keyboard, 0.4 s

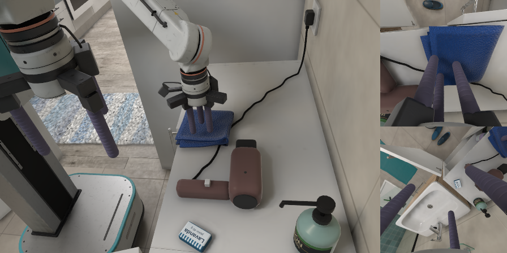R -203 278 325, 0 100 0, 16 0 99, 116. L -37 512 583, 0 100 0, 2 0 100, 37. Camera 563, -9 65 75, 99 13 0

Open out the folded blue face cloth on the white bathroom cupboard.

L> a1 f22 s3 e8 x3
